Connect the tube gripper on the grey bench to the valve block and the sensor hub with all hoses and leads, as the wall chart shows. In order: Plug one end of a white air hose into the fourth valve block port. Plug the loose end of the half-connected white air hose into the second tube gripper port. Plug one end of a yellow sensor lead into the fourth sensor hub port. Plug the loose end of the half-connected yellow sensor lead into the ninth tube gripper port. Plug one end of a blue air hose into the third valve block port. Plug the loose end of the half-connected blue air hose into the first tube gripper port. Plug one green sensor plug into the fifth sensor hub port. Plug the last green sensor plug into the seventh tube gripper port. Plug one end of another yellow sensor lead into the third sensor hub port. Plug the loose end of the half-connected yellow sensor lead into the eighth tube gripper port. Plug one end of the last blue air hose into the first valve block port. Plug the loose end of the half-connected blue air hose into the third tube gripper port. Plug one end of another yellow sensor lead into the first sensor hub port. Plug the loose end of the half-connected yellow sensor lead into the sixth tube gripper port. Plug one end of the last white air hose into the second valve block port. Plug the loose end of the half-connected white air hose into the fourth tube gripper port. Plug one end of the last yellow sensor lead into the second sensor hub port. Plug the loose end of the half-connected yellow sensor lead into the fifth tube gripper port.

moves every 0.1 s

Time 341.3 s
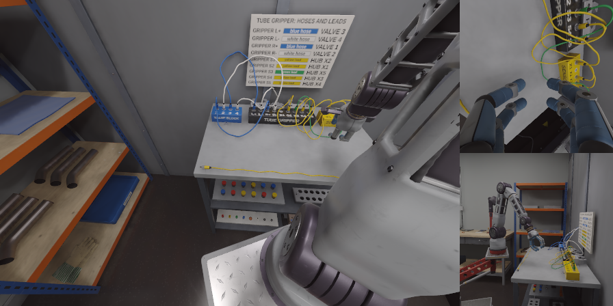C548 R606595361529585544529449581034t518475647i518525647m482525647r482475647e554471281

R548510460476490503500
R547515459477489507500
R547521456477488510500
R541525458480489513500
R531527463484491513500
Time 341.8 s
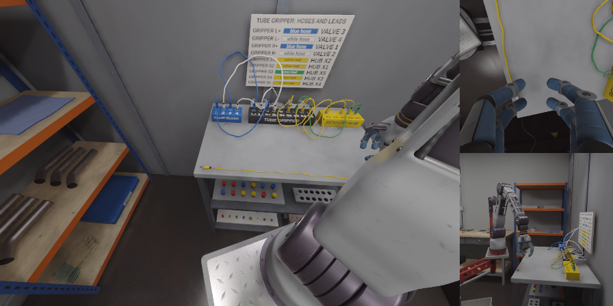C548 R628604338509599512513487598034t518475647i518525647m482525647r482475647e570476286

R520526472489494511500
R511522481492498508500
R504514490
R502506496
R500501499500500500500
